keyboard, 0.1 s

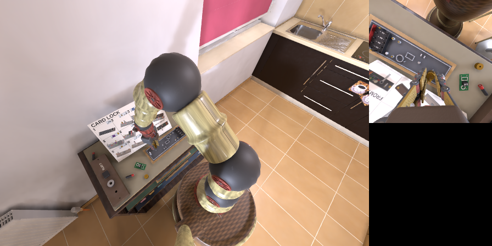R -186 815 351, 1 100 0, -27 1 -96, 22. Base. Camera 901, 0 84 54, 100 0 0

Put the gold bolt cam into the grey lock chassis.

> f7 e1 x8
